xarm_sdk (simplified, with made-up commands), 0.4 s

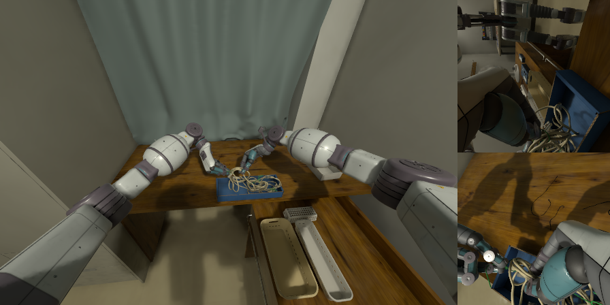R 758 -70 217, -68 52 -52, 72 37 -58, 0, tips 22 46 154, 27 64 155, 9 56 79. L 741 12 227, 8 -79 -61, 100 4 9, 0, tips 20 -51 154, 25 -64 155, 9 -56 79. Base. Head 0 36. Camera 172 0 751, 81 0 -58, 0 -100 0
right.set_servo_cartesian([757.9, -69.6, 217.3, -131.7, -38.6, 81.8])
right.set_gripper_position(0)
right.move_thumb(21.9, 45.7, 153.6)
right.move_index(26.6, 63.9, 154.9)
right.move_middle(8.6, 55.9, 78.6)
left.set_servo_cartesian([741.1, 12.4, 227.4, 172.1, 51.8, 85.9])
left.set_gripper_position(0)
left.move_thumb(20.1, -50.8, 153.8)
left.move_index(25.1, -63.9, 154.9)
left.move_middle(8.9, -55.9, 78.9)
base.move(0.0, 0.0, 0.0)
head.move(0.1, 35.6)

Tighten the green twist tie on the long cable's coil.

right.set_servo_cartesian([758.1, -69.6, 217.1, -131.7, -38.7, 81.9])
right.move_thumb(22.9, 62.0, 147.9)
right.move_index(28.2, 48.7, 148.9)
right.move_middle(8.6, 55.9, 78.5)
left.set_servo_cartesian([741.3, 12.7, 227.5, 185.4, 52.1, 102.5])
left.move_thumb(25.4, -82.9, 140.2)
left.move_index(31.4, -33.6, 139.8)
left.move_middle(8.9, -56.0, 78.9)
base.move(0.1, 0.0, 0.0)
